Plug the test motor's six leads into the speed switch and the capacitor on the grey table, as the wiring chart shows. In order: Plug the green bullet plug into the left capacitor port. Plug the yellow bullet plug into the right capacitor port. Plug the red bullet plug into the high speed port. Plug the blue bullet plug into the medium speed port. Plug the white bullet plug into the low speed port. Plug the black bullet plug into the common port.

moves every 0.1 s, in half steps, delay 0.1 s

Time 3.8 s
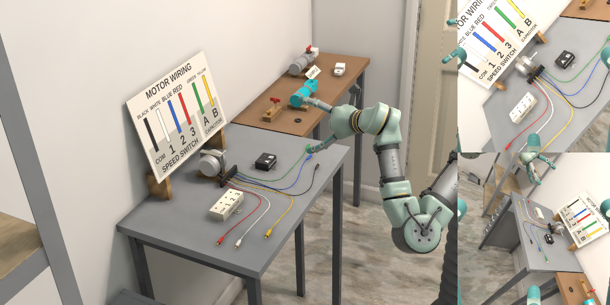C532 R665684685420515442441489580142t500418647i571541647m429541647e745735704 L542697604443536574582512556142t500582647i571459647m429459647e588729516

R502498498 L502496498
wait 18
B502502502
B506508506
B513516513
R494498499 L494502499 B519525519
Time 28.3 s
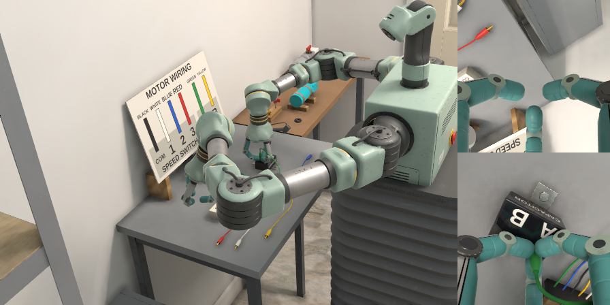C532 R502764666499600500449499414004t500491631i509505631m490506632e565695697 L454728565467594509450491414022t500519633i516491632m483491632e487678491

hold
R504518503
R504514503
R504508503
R504504503
R504500503
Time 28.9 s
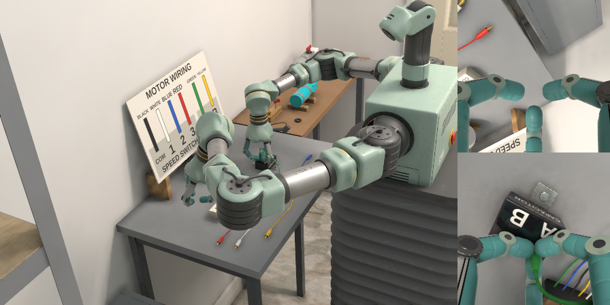C532 R502764666499600500449500414004t500491632i509505631m490506632e565695697 L454728565467594509450491414022t500519633i516491632m483491632e487678491

R504498503
hold
hold
Ri476487477
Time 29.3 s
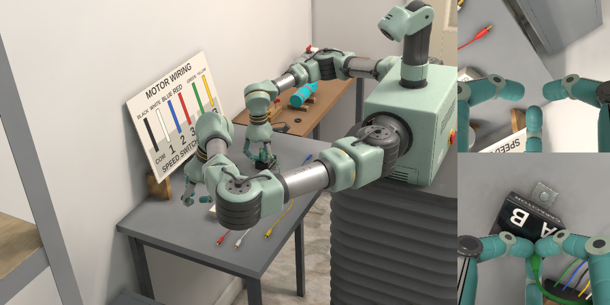C532 R502764666500600500449500414004t500491632i509505632m490506633e565695697 L454728565467594509450491414022t500519633i516491632m483491632e487678491

R504500503t500511490i483491484m518490483
Rt500497498i498499495m503498494
Rt500487500i509506500m491505499
R504500503t500485502i512507502m489506501
Rt500488502i512508503m489507502
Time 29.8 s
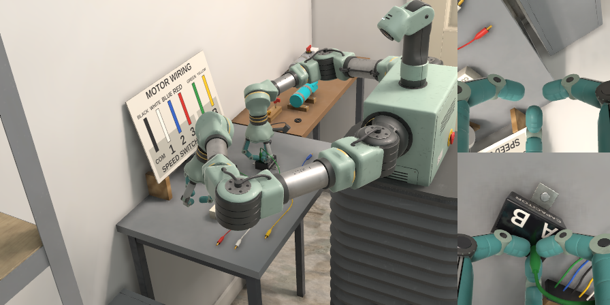C532 R502764666500600500449500414015t500484631i513507631m487508631e565695697 L454728565467594509450491414022t500519633i516491632m483491632e487678491

Rt500495501i505503501m495503501
Ri503502501
Rt500499501
R504488503i501501501m501500501
R507476509
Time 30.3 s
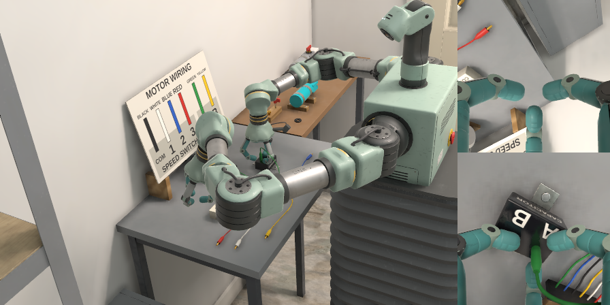C532 R502764666500600500449500414032t500476632i520512632m479512632e565695697 L454728565467594509450491414022t500519633i516491632m483491632e487678491

R513462518
R520450527500500502500t500501500i499499500
R528440539504500513500e541460537
R534434544510498526500t500501499m501499499
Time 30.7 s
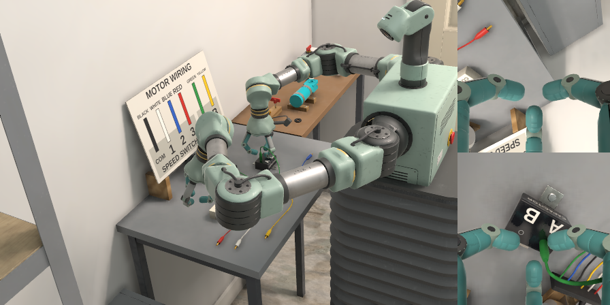C532 R504758669499600500449500414031t500476633i521512633m480512633e567692700 L454728565467594509450491414022t500519633i516491632m483491632e487678491

R532434527517482537500t500502500i499499500
R529438498522464540500t500502500i498499500
R518446462523444532500t500502499i497498498m503498498
R510456437523432520500t500502500i498499500m501499501
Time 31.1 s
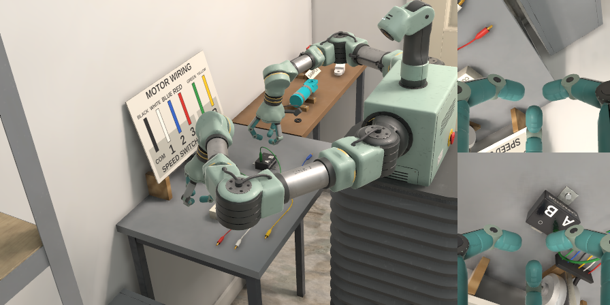C532 R508748673479597509460499408028t500478633i519511633m481511632e577685707 L454728565467594509450490414022t500519633i516491632m483491632e487678491

R504464422523424510500t500502499i496498498m503498499
R501468415521422505500t500501500i499500501m501500501
R501470415522420503500t500502499i497499499m503498499
R501472415522420503500t500501501i500500501m500500501
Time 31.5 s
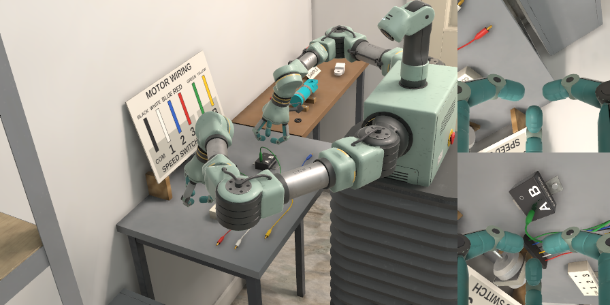C532 R508742660468594510501511401023t500480632i516509632m483510632e575680706 L454728565467594509450491414022t500519633i516491632m483491632e487678491

R503476417522422503500t500501500i498499499m502499499
R503482417522422503500i501500501m499501501
R501488417522422501500e455466461
R501494417522422501500
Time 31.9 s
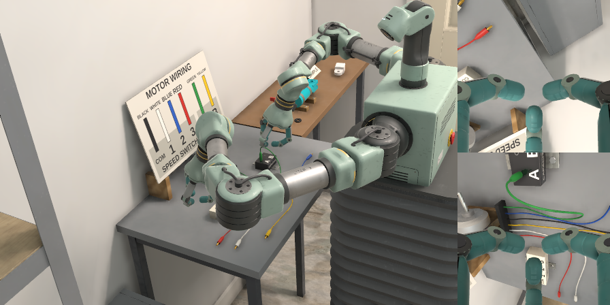C532 R507738646463593506544523414021t500481632i515509632m484509632e568674701 L454728565467594509450490414022t500519633i516491632m483491632e487678491

R499494417522422499500
R501496417524422500500
R501496417524422500500
R503498415524422500500
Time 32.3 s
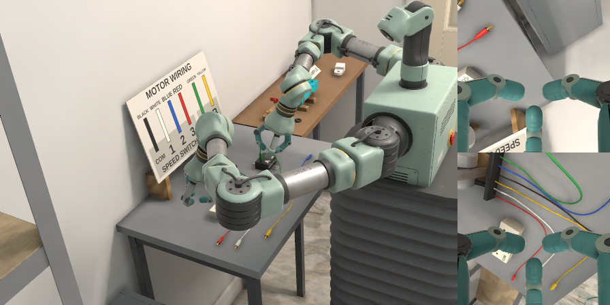C532 R507738632462592502577533446022t500481632i516509633m484510633e560669694 L454728565467594509450491414022t500519633i516491632m483491632e487678491

R501498415522422501500
R501500417522422501500
R501508417518422503500
R499518417516420504500e465498452
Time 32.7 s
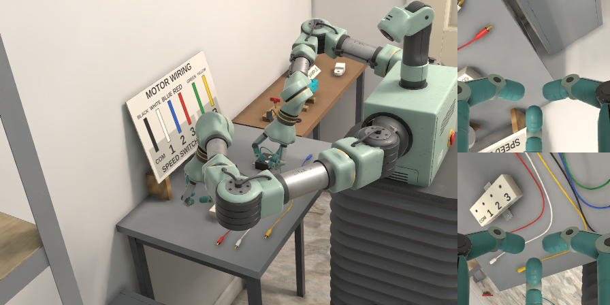C532 R506738618462592497592538490022t500481632i516509633m484510633e553665684 L454728565467594509450491414022t500519633i516491632m483491632e487678491

R500536419507420507500e470518461
R500550419501418508500e474538472
R500560421496420510500e478560484
R500564423494420511500e480568485
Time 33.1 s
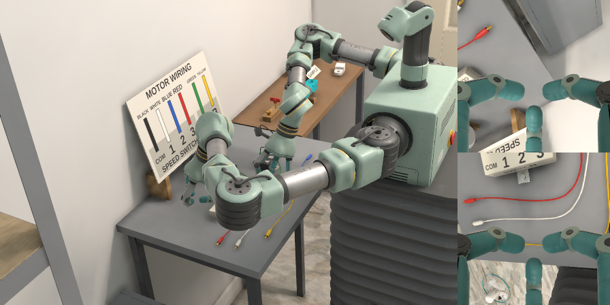C532 R506744603463591483585540534022t500481632i516509633m484510633e547666677 L454728565467594509450491414022t500519633i516491632m483491632e487678491

R500564421492420511500e479564479
R500566423492420511500e478562470
R499558429493426509500
R499552439493436509500
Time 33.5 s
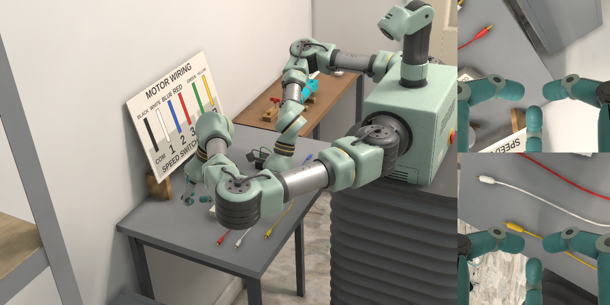C532 R505755590471589464559546567022t500481632i516509633m484510633e544676673 L454728565467594509450491414022t500519633i516491632m483491632e487678491

R500532460495458507500
R501516478
hold
hold
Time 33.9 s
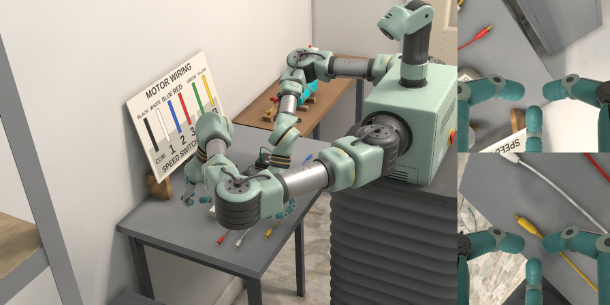C532 R505761582477587456540550577022t500481632i516509633m484510633e541682669 L454728565467594509450491414022t500519633i516491632m483491632e487678491

R504496501500500500500
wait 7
R499504492
R493512481
R489522468
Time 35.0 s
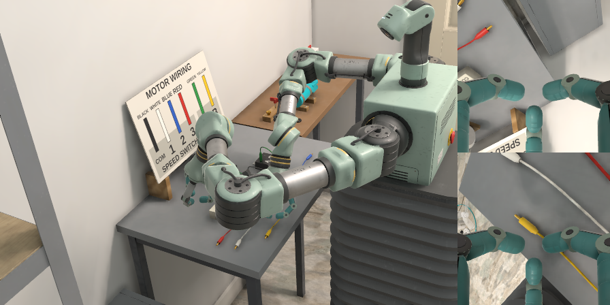C532 R505761582477587456540550577022t500481632i516509633m484510633e541682669 L454728565467594509450491414022t500519633i516491632m483491632e487678491

R485526463
R487530466
R490530474
R496528485
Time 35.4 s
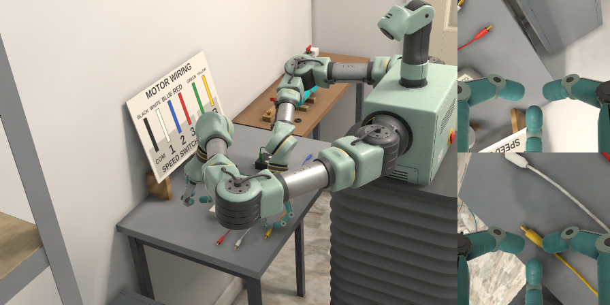C532 R502766577477587456540550577022t500481632i516509633m484510633e538686663 L454728565467594509450491414022t500519633i516491632m483491632e487678491

R499524492t500504501i496498500m504498500
R502516498i495498500m504497500
R504508499t500504501i495498500m505497500
R504506501t500505499i496498500m504498500
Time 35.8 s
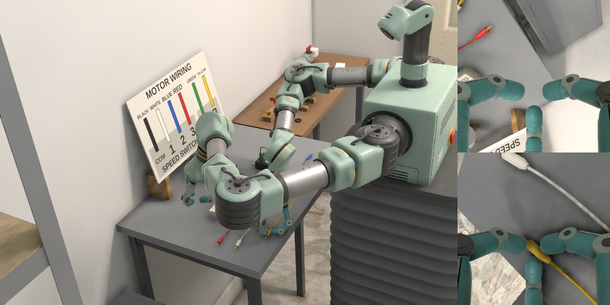C532 R501770575477587456540550577015t500484633i513507632m486507632e538690660 L454728565467594509450490414022t500519633i516491632m483491632e487678491

Rt500505499i496498500m504499500
R502508500i500501500m500501500
Rt500500499i498500498m502500498
Rt500501499i495498497m505498497
hold
